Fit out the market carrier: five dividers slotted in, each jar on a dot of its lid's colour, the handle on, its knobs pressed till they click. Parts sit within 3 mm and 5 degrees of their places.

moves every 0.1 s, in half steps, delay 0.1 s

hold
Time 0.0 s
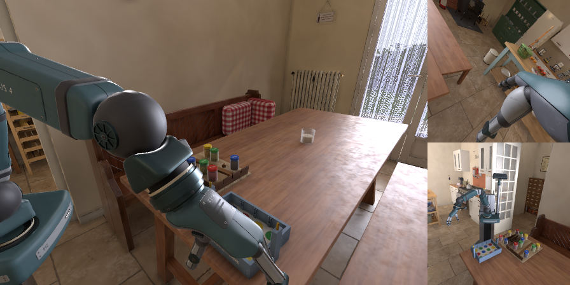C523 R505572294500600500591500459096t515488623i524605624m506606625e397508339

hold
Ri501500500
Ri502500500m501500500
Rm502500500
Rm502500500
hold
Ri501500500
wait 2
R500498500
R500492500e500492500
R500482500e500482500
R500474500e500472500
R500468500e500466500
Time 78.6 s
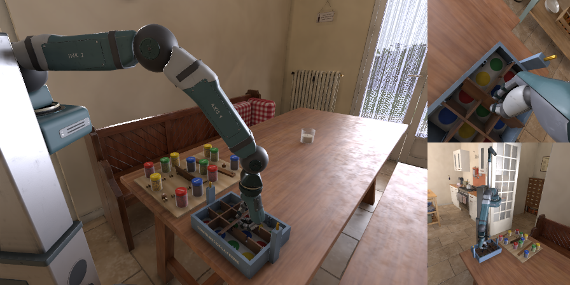C523 R520626382456578545550563441000t515539624i523553626m506554625e469500376

R498504496
R499504498
R504504498
R506506499499502498500
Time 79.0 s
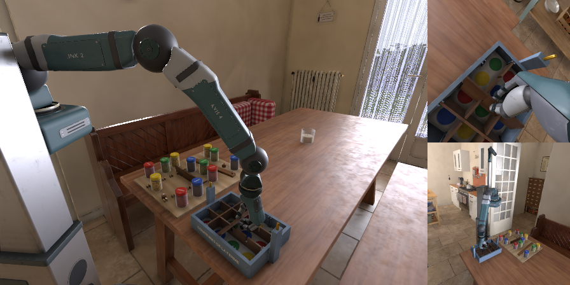C523 R520627381456578545550563441000t516538624i523553625m506554625e469500376

R504504498499506489500t501513496i499494498
R499500498500510480500
R495500498498510472500
R493502499498508468500
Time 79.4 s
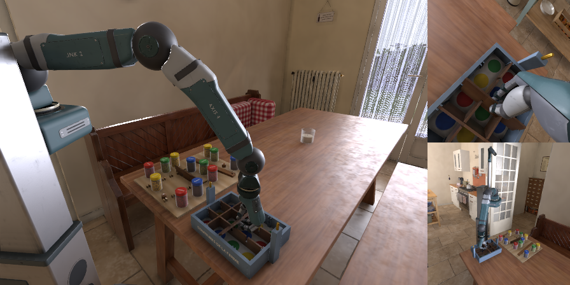C523 R521627381463581546552559438000t515537625i523552625m506553625e469498376

R493502499499502470500
R494502501499498474500
R495502503498496477500m500497498
R495504503498496477500
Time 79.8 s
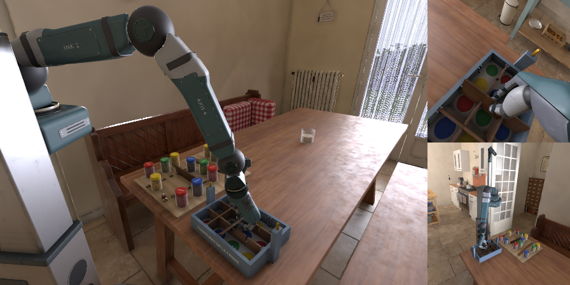C523 R520627381482587546562547436000t516537625i523553626m506552624e467491376

R495504503496494478500
R495506503495490480500
R495506504496490482500
R495508504493490481500
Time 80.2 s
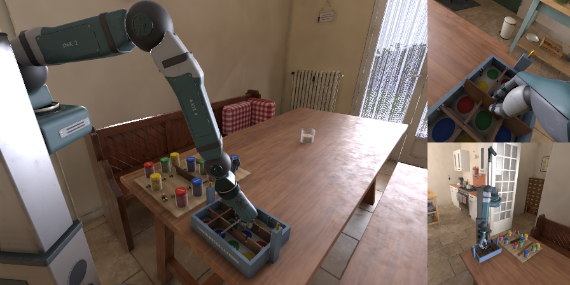C523 R520627381493590543571535438000t516537625i524554626m506552624e467489376

R495510504492486479500
R494512505490484478500t499514495i499493497m500499500
R496514506490484478500
R496514506490486478500
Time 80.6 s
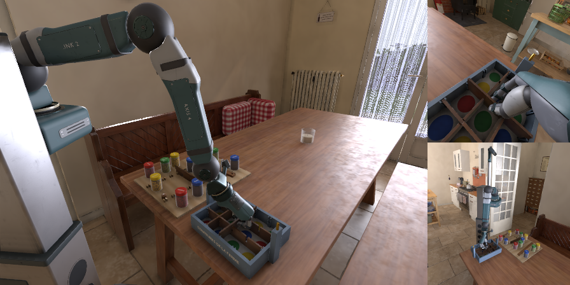C523 R519628382503592538580521444001t517537625i524554626m506551623e467490377

R498514505492490484500
R498516505495494489500
R498516505497496495500
R499514503
